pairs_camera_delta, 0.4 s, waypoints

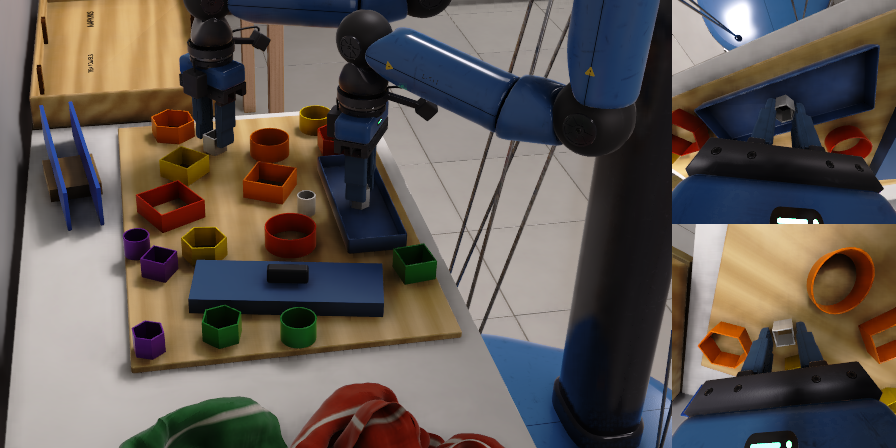R -187 -140 1689, -2 84 53, 76 36 -54, 35. L 34 -53 1551, -2 85 53, -32 50 -81, 25. Base. Camera 1550, 2 -85 -53

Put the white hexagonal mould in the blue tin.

R: position x=+0 y=+0 z=+0 grip=-12 | L: position x=+0 y=+0 z=+0 grip=+15 | base forward=+0 left=+0 turn_left=+0.0
